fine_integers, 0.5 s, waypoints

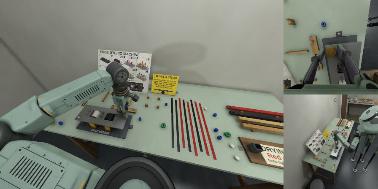R 584 31 96, 0 0 -100, -89 45 0, 37. Base. Camera 237 -12 552, 71 -11 -70, -15 -99 0
58380,3124,9579,16489,-26717,-43,3714,0,0,0

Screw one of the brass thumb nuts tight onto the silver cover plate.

58380,3124,9578,16388,-26780,-45,18,-3,-5,0
